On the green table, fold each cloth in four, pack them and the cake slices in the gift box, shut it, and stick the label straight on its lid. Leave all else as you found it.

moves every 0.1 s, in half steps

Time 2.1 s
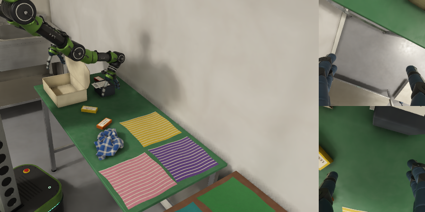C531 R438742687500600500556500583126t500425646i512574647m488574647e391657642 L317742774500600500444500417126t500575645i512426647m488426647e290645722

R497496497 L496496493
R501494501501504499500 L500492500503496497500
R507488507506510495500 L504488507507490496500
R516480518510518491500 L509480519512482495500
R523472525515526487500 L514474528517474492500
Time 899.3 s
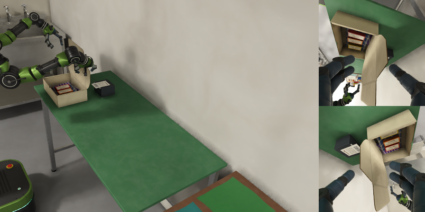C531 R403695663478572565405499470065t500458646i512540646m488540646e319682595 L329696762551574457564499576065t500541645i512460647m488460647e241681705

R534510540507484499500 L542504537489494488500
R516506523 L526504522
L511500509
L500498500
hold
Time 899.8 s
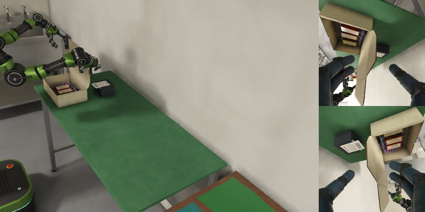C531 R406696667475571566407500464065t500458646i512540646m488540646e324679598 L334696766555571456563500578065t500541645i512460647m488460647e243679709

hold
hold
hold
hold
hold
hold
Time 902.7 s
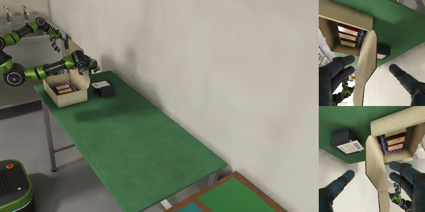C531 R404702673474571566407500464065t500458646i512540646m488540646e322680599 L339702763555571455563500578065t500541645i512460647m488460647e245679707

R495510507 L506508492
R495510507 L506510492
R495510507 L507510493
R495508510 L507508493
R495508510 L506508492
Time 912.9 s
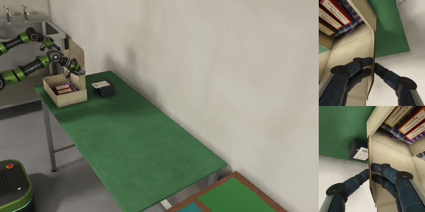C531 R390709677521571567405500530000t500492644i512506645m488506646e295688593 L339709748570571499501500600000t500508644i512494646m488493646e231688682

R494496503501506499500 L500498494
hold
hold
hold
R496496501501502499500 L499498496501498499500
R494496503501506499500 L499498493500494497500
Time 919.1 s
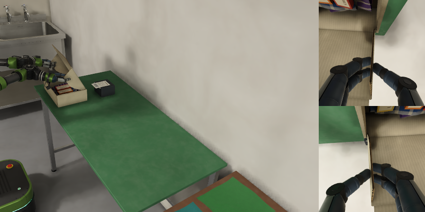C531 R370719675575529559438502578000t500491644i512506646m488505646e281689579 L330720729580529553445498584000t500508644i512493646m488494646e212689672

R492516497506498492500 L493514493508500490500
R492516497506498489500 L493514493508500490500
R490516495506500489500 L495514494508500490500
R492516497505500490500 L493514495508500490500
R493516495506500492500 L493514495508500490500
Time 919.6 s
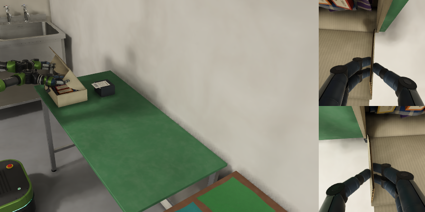C531 R368722674577521561438503578000t500491644i512506646m488505646e281689578 L329722728581521555445497583000t500508644i512493646m488494646e211689672

R492514497506500492500 L492512494508500490500
R492516497508500490500 L493514493509500492500
R492516497506500489500 L495514494508500490500
R493516495506498489500 L495514494508502490500
R493514495505498490500i500482490 L495512494508502490500
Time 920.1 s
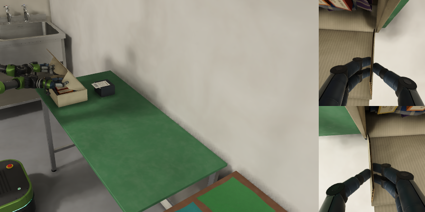C531 R367724673578513561438503578000t500491644i512506646m488505646e281689578 L328725727582513555444497583000t500508644i512493646m488494646e211689672

R493516495506498492500 L495514494506500492500t500482491i500518491m500512494
R493516498506500492500 L495514494506500492500
R493516498506500489500 L495514494508500490500
R493516498506500489500 L495512494509500492500
R493516498505498490500 L495512494509500492500
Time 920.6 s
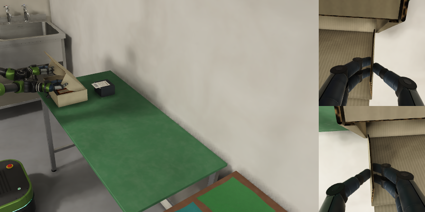C531 R366728672578503562438503578000t500491644i512506646m488505646e282689579 L327728726583504556444497583000t500508644i512493646m488494646e212689672

R493514498506498492500 L495512494506502492500
L496508496505502493500
hold
R497502500
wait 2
Lt500487494i500513494m500508496
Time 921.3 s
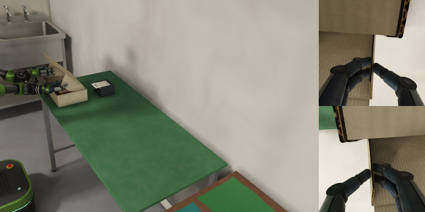C531 R365729672578500562438503578000t500491644i512506646m488505646e282689580 L326729726583500555445497583000t500509645i512492646m488494646e213689673

Lt500496498i500504498m500502499
Lt500501500i500499500m500499500
Lt500502500i500498500m500498500
Lt500503500i500497500m500497500
Lt500504500i500495500m500494500
Lt500511500i500490500m500489500
Lt500512500i500491500m500490500
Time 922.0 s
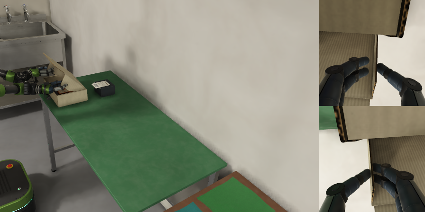C531 R365729672578500562438503578000t500491644i512506646m488505646e282689580 L326729726583500555445496583016t500518645i512485646m488486646e213689673

Lt500511500
Lt500503500
Lt500498500
Li500499500
L496498498m500499500
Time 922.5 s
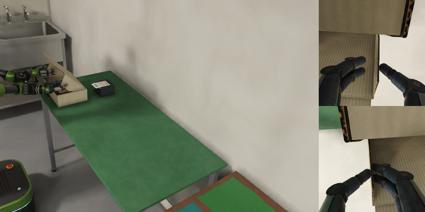C531 R365729672578500563438503578000t500491644i512506645m488505646e282689580 L326729726583500555445496583025t500522645i512480646m488481646e213689673

L489498494
L479500489500498500500
L466500480
L457498474
L450496469497498503500
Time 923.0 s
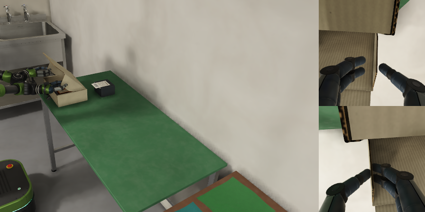C531 R365729672578500563438503578000t500491644i512506645m488505646e282689580 L321729722583501556444496583025t500522645i512480646m488480646e209689673

L449496468493496504500
L449492468491496505500
L452488468491494505500
L459488473491496505500
L470490479493496504500
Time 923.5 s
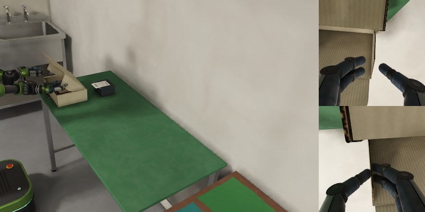C531 R365729672578500563437503578000t500491644i512506645m488505646e282689580 L311728716581508558442499581025t500522645i512480646m488480646e199687674

L481494488
hold
hold
hold
L495486494497502506500t500496500i500505500m500504500
L488472487491504514500
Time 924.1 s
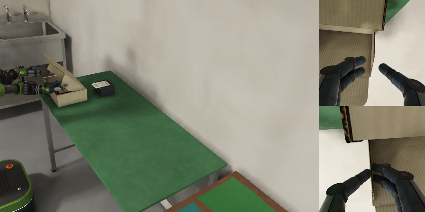C531 R365729672578500563437503578000t500491644i512506645m488505646e282689580 L309727715580510559441500581023t500521645i512481647m488481646e196687675

L481452479486506523500t500496500i500505500
L479436474480510532500t500496500i500505500m500504500
L481424471477512534500t500496500i500505500m500504500
L487420471474512537500t500496500i500505500
L495418474476512539500t500496500i500505500m500504500
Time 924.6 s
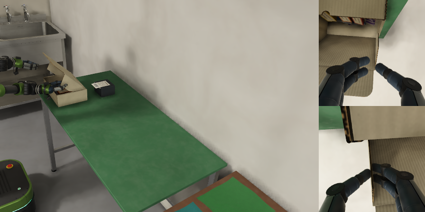C531 R365729672578500563437503578000t500491644i512506645m488505646e282689580 L306715709579535550446499584010t500515645i512488647m488487646e186684677

L505418479477512537500t500496500i500505500m500504500
R500500500 L516412480480514537500t500496500i500505500m500504500
L525406480481514536500t500496500i500505500m500504500
L533404483484516536500t500496501m500504501
L539408483484516536500t500496501m500504501
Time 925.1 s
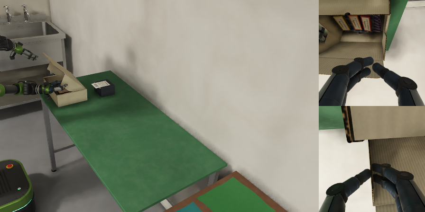C531 R365729672578500563437503578000t500491644i512506645m488506646e282689580 L309697705570562536455499589000t500509645i512495647m488492647e196687675

L547424487483518537500t500499500m500501500
L557442488483518537500t500494497i500505498m500505498
L572464496486516535500t500489494i500509496m500509496
L586484505489516529500t500481489i500515492m500515492
L593502516490512525500t500487494i500510495m500510496
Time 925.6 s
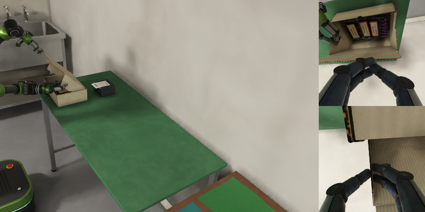C531 R365729672578500563437503578000t500491644i512506645m488506646e282689580 L322686703555581520466499594000t500503643i512498646m488497645e226689673

L592512521492510521500t500495498i500505498m500504499
L578516523494508517500t500502501i500499500m500499501
L559516520497506511500m500499500
L533510513498504507500
hold
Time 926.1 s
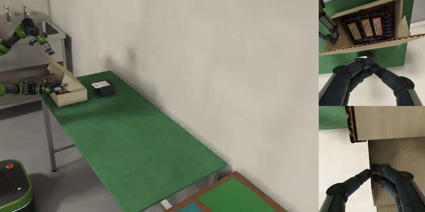C531 R365729672578500563437503578000t500491644i512506645m488506646e282689580 L338689707545588513472500596000t500505644i512496646m488496646e244686675

Li500501500
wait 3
Lt500499500i500502499m500501500
L497500500
hold
hold
L493504498
L490508495
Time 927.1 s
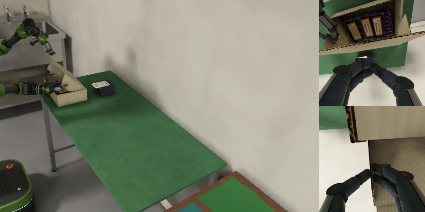C531 R365729672578500563437503578000t500491644i512506645m488506646e282689580 L338689707545588513472500596000t500505645i512497646m488496646e245686676

L485514492
L479516489
L478520488
L477522486
L478522485500502497500
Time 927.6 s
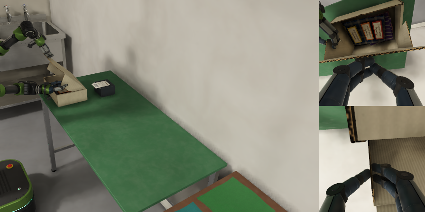C531 R365729672578500563437503578000t500491644i512506645m488506646e282689580 L334693705545588513472500596000t500505645i512497646m488496646e240687675

L478524485
L478526485500500494500
L479528486502500493500
L481532488503500492500
L482534489502500490500
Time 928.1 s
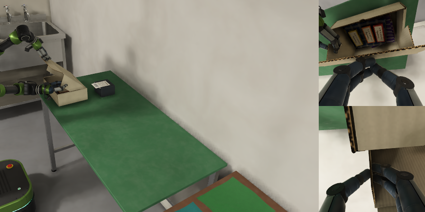C531 R365730672578500563437503578000t500492644i512506645m488506646e282689580 L331698702549586514473500596000t500505645i512498645m488496646e231688674

L486536491503500486500t500499499
L489538491505500485500i500499500
L492540494505500482500t500499499i500499501
L493540495505500479500i500498501
L494540497505500476500
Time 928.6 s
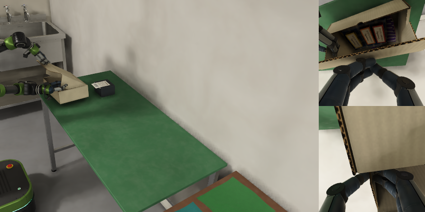C531 R365729672578500563437504578000t500492644i512506645m488507646e282689580 L329705701558579517472500596000t500506644i512499645m488496646e220689673

L496540498507500475500
L499536499505500479500t500500499
L500530500504500483500
L501520499503502489500i500498501
Lt500499500
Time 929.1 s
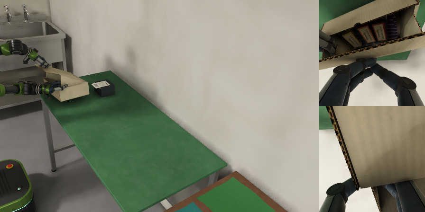C531 R365729672578500563437504578000t500492644i512505645m488508646e282689580 L329711701569570519473500596000t500506644i512499644m488496646e211689673

L499508499501500499500
L499506499t500499500
hold
Li500497502
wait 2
R500496497t500514494i500487493m500490496 L500502500
Rt500512495i500489494m500491497 L500496500
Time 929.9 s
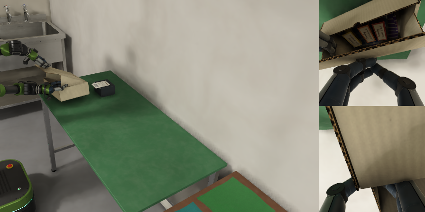C531 R365729672578500563437504578000t500492644i512505645m488508646e282689580 L329711701570569520473500596000t500506644i512499644m488496646e211689673

R504498496t500510495m500493497 L501490499t500500499
R506498495t500509496i500490495 L501484499t500500499i500497501
R506500495t500508496i500491495m500494498 L503478497t500500499
R506500495i500492495 L501474499t500500501
R506500495t500508497i500492496m500495498 L501472499t500500501
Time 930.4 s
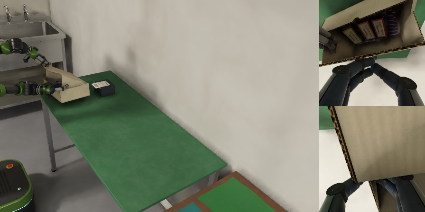C531 R367730671578500563437503578000t500491644i512505645m488508646e282689580 L330707701569569520473500596000t500507644i512497645m488497646e212689673

R506498495t500507497 L501474499
R506498495 L501474499t500499500
R506498495i500492496 L503474497i500500501
R506498495 L504474499i500501500
R504498496 L504474499t500499500i500501500
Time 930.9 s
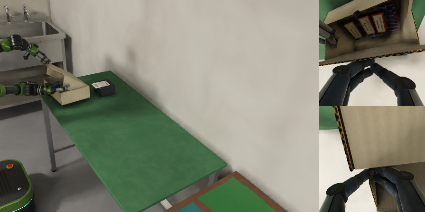C531 R368730671578500563437503578000t500491645i512506645m488508646e282689580 L331701701569569520473500596000t500506644i512496646m488496646e215689673

R504498496i500492497m500496499 L504474499
R504500496 L504474499
Ri500493497 L504474499t500499500
R503498497 L506474497
L506474497
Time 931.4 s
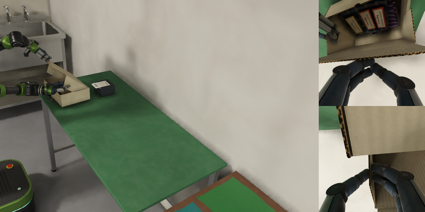C531 R369730670578500563437503578000t500491645i512506645m488507647e282689580 L333696701569569520473500596000t500506644i512496646m488496646e218689673

R501498499 L507474499t500499500
R500498497 L506474500t500498500i500501500
R500498497 L506474500
R500498497 L504478499i500502499
L504482499
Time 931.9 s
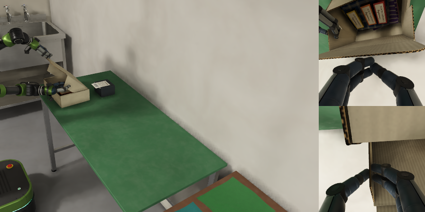C531 R370730670578500563437503578000t500490645i512506645m488507646e282689580 L334692701569569520473500596000t500505645i512496646m488496646e222689673

Li500502499
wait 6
R501500499 Li500502499
hold
hold
Lt500498499
hold
Ri500493498
hold
L499496499501502501500t500502500i500498500m500497500
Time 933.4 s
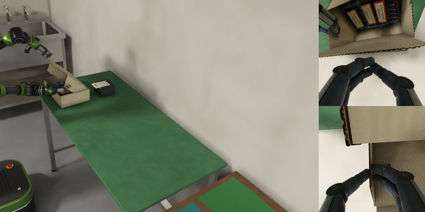C531 R370730670578500563437503578000t500491645i512506645m488507647e282689580 L335690701569569520473500596000t500505645i512496646m488496646e223689673

L501492499503508506500t500519503i500481502m500481502
L504488499504514510500t500533503i500463502m500470502
L510484499504522516500t500536501i500460500m500466501
L511482501505526520500t500529498i500471498m500472499
L513482499505530523500i500485498m500482498
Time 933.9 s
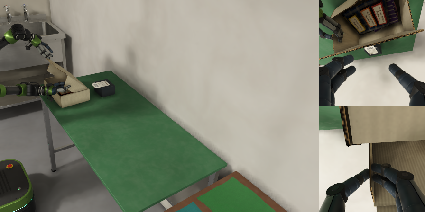C531 R370730670578500563437503578000t500491645i512506645m488507647e282689580 L336688701564576513486495599070t500545646i512456647m488459648e227689673

L513482499506530522500
L513482496506532522500
L514484498506530522500
L514486498505530523500
L514488498506530524500
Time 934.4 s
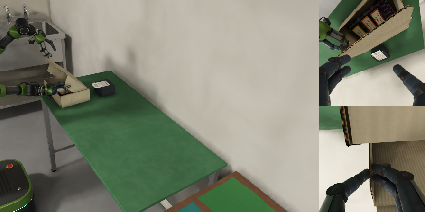C531 R370730670578500563437503578000t500491645i512506645m488507647e282689580 L339685701553585503510491599080t500549645i512452647m488452647e236688675

L514488498506530524500
L516490499506530522500
L517492498506530522500
L517494498506532522500
L519496497505530523500
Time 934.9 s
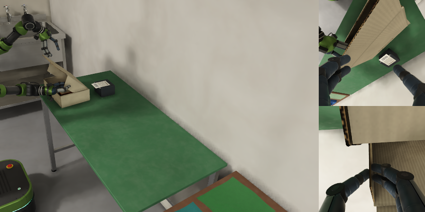C531 R370730670578500563437503578000t500491645i512506645m488507647e282689580 L343684700539592497531490595080t500549645i512452647m488452647e246685677

L521500497505530523500
L527502497505530523500
L530504497506530522500
L530504497506530522500
L529506496506530522500
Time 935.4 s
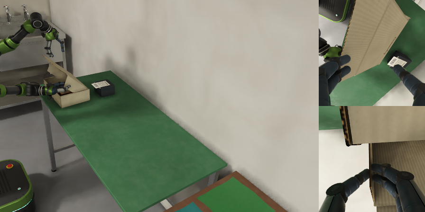C531 R370730670578500563437503578000t500491645i512506645m488507647e282689580 L349685700520598494554494584080t500549645i512452647m488452647e257681678

L529508496505530523500
L527510494505532523500
L526510495506532522500
L520512495506530522500
L514518495505526520500
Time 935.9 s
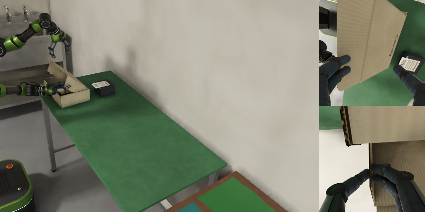C531 R370730670578500563437503578000t500491645i512506645m488507647e282689580 L354688699502600495572502569080t500549645i512452647m488452647e266676679

L509524495504520516500
L504532496
Ri500494498m500496498 L502528496
hold
L499506499
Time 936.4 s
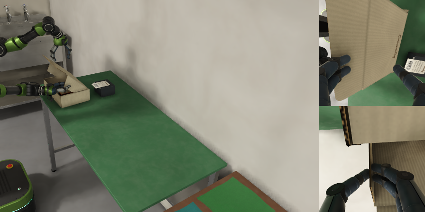C531 R370730670578500563437503578000t500491645i512506645m488507646e282689580 L355693698496600497577506564080t500549645i512452647m488452647e267675679

hold
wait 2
Rt500504498i500497499m500498499 L496500498
Rt500499500i500499500m500499500 L494504497
Rt500498500i500501500m500502500 L493506495
Rt500497500i500503500m500503500 L493508495
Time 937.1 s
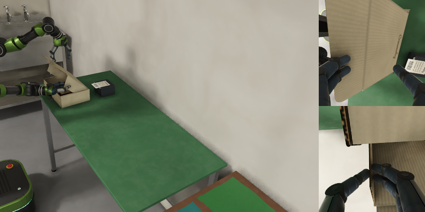C531 R370730670578500563437503578001t500489645i512507646m488508647e282689580 L355694698496600497576505564080t500549645i512452647m488452647e267676679

Rt500497500i500504500m500504500 L493510495
R501500501t500493500i500508500m500509500 L492512494
R503502506500500503500 L492510494501502499500
R505504509498500504500i500506501 L493508495
R505506509497500506500t500498501 L494504497
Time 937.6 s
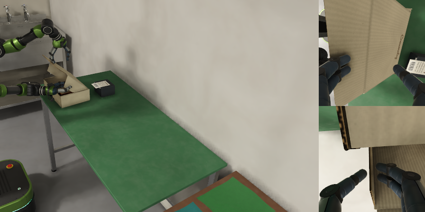C531 R371730671578502563437503578018t500482645i512516646m488517647e282689581 L354696697496600497577505564080t500549645i512452647m488452647e265677678

R507506507 L496504498500500500500
R507508507498498504500 L496502498
R507508507 L496502498
R507508507498500504500 L496502498
R507506507
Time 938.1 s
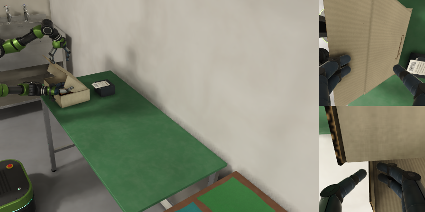C531 R373733672578505563437502578019t500481646i512517647m488517647e283689583 L353697697496600497577505564080t500549645i512452647m488452647e264677678

R507506507498500504500 L496502498
R507506507 L496502498
R505508506498498504500 L496502498
R505508506 L496502498
R505508506498500504500
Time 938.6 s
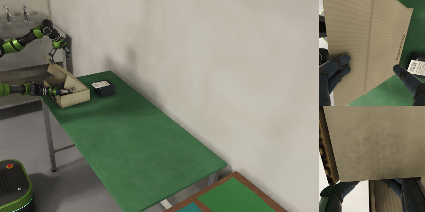C531 R375734674577507563436501577019t500481646i512517647m488517647e284689585 L353697697496600497577505564080t500549645i512452647m488452647e264677678

R505508506 L496502498i500499500
R505508506500500503500
R505510506 L496502498
R503508506
R501508504 L496502498
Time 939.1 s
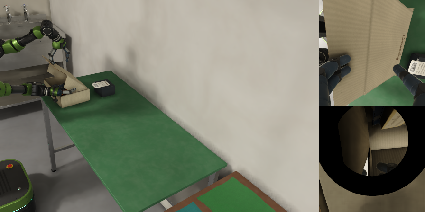C531 R376737675577508563436500577019t500481646i512517647m488517647e286689587 L353698697496600497577505564080t500549645i512452647m488452647e263678678

hold
R500502500
Li500499500
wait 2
R497500500
R497502500
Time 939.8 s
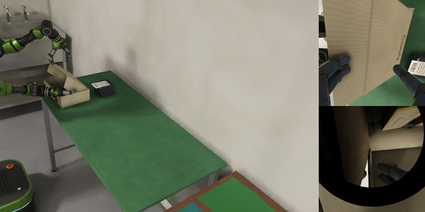C531 R377737675577508563436500577019t500481646i512517647m488517647e286689588 L353698696496600497577505564080t500549645i512452647m488452647e263678678

R497504500
hold
R497504500
hold
R497504500
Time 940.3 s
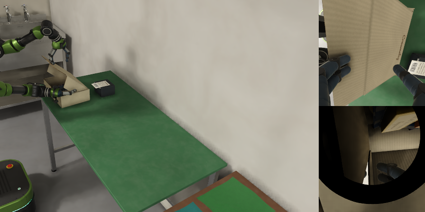C531 R376738675577508563436500577019t500481646i512517647m488517647e286689589 L353698696496600497577505564080t500549645i512452647m488452647e263678678

R497504500
R499506499
hold
R500504500
R499504501
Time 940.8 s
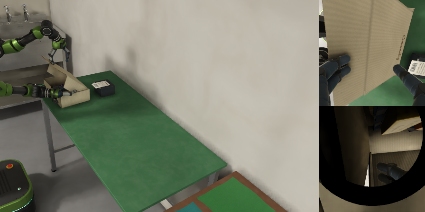C531 R377740675577508563436500577019t500481646i512517647m488517647e287689589 L353698696496600497577505564080t500549645i512452647m488452647e263678678

R497504500
R497504500 Li500498500
R497504500
R497504500
R499504499
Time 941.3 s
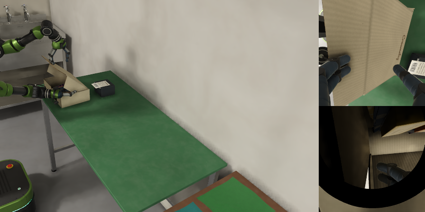C531 R377741676577508563436500577019t500481646i512517647m488517647e287689590 L353698696496600497577505564080t500549645i512452647m488452647e263678678

R499504499
R499504499
R497506500 Li500499500
Ri500501500
hold
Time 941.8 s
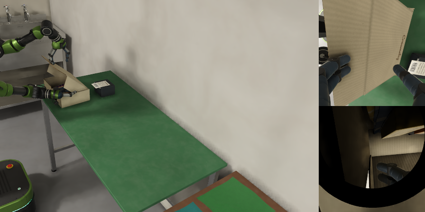C531 R377742676577509563436500577019t500481646i512517647m488517647e287689591 L353698696496600497577505564080t500549645i512452647m488452647e263678678

hold
L496502498
L494504497
L492508494
L489510491
L489512491
